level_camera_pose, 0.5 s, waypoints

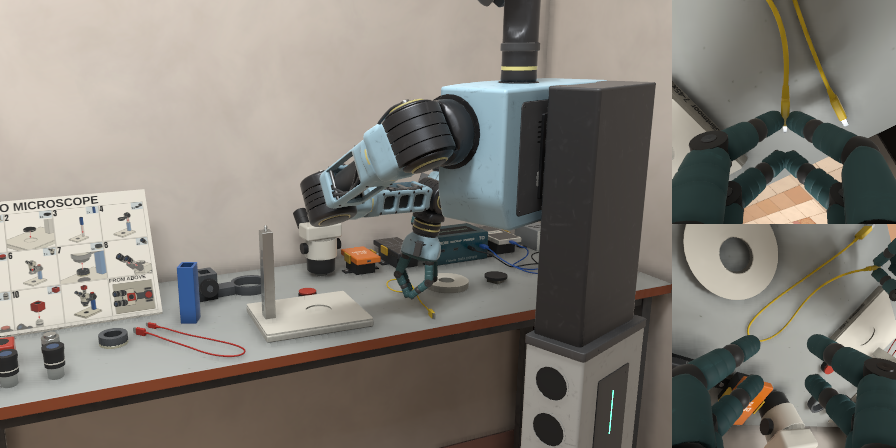R 216 452 1725, -37 88 -30, -35 -43 -83, 35, tips 18 -26 131, 19 26 131, -19 25 131, -19 -25 131. L 161 544 1495, -21 98 0, 92 20 -33, 1, tips 19 9 130, 19 -8 130, -19 -4 131, -19 6 130. Base. Camera 607, 0 25 97, 100 1 0
R554613681463588470465457417035t500500500i500500500m500500500r500500500 L540636624479598500592520467001t500500500i500500500m500500500r500500500 B500500500

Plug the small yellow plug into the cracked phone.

R554613672463582456468445423035t500501500r500499500 L537632636471591528555540427000t500486494i500521488m500523486r500479488
